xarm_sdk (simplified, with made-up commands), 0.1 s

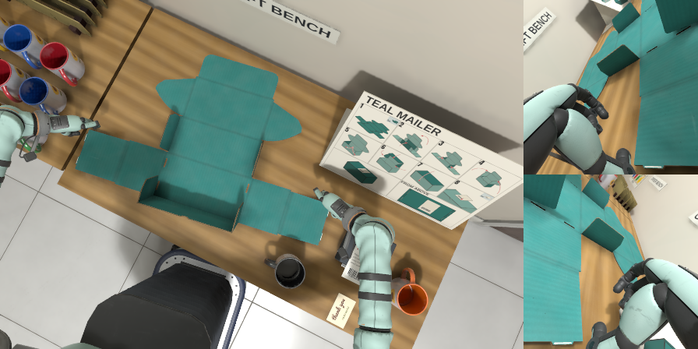R 558 -326 67, 7 12 -99, 52 84 14, 28, tips 13 12 91, 13 67 92, 5 37 62. L 549 363 65, 8 -11 -99, -55 82 -14, 28, tips 13 -11 93, 13 -65 91, 5 -37 61. Base. Camera 478 -181 1090, 10 4 -99, 31 -95 -1
right.set_servo_cartesian([558.1, -325.7, 67.5, 172.2, -0.1, 148.0])
right.set_gripper_position(292)
right.move_thumb(12.8, 11.6, 91.4)
right.move_index(12.9, 67.1, 91.7)
right.move_middle(5.0, 36.6, 62.0)
left.set_servo_cartesian([549.5, 362.8, 64.9, -172.0, 0.1, -146.1])
left.set_gripper_position(292)
left.move_thumb(12.9, -10.7, 92.6)
left.move_index(13.4, -65.4, 91.0)
left.move_middle(4.9, -36.6, 61.4)
base.move(0.0, 0.0, 0.0)

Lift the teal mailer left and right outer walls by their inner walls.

right.set_servo_cartesian([556.6, -337.1, 50.8, 172.2, -0.1, 147.0])
right.set_gripper_position(314)
right.move_thumb(13.0, 10.2, 91.3)
right.move_index(12.5, 68.4, 91.6)
right.move_middle(5.0, 36.6, 62.4)
left.set_servo_cartesian([546.9, 374.4, 48.3, -172.1, 0.1, -145.6])
left.set_gripper_position(314)
left.move_thumb(12.8, -10.2, 90.7)
left.move_index(13.0, -68.9, 91.4)
left.move_middle(4.9, -36.6, 62.4)
base.move(0.0, 0.1, 0.0)
